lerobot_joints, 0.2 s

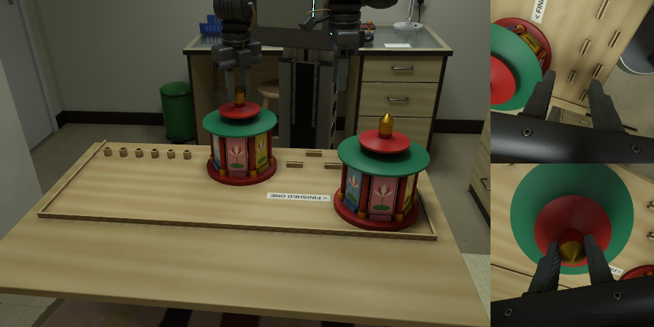R joints 115 -7 -114 75 -70 31 120, 549 14 215, 0 0 -100, -79 62 0, 29. L joints 126 31 -119 108 -72 26 98, 508 249 258, 0 0 -100, -91 -43 0, 40. Torso joints 696. Base. Camera 1472 455 595, -79 -37 -49, -40 91 -4
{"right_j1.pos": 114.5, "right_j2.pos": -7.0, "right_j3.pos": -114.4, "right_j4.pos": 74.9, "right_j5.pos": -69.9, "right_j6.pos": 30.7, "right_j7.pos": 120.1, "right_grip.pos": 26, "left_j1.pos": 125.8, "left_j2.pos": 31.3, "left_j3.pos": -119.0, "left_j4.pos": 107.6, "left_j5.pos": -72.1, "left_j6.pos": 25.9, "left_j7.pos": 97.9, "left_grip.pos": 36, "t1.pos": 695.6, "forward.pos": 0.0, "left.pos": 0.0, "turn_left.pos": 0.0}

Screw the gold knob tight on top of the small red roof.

{"right_j1.pos": 114.9, "right_j2.pos": -7.2, "right_j3.pos": -115.3, "right_j4.pos": 75.2, "right_j5.pos": -68.7, "right_j6.pos": 31.3, "right_j7.pos": 122.1, "right_grip.pos": 17, "left_j1.pos": 125.8, "left_j2.pos": 31.3, "left_j3.pos": -119.0, "left_j4.pos": 107.5, "left_j5.pos": -72.1, "left_j6.pos": 26.0, "left_j7.pos": 97.8, "left_grip.pos": 36, "t1.pos": 695.4, "forward.pos": -0.1, "left.pos": 0.0, "turn_left.pos": 0.0}
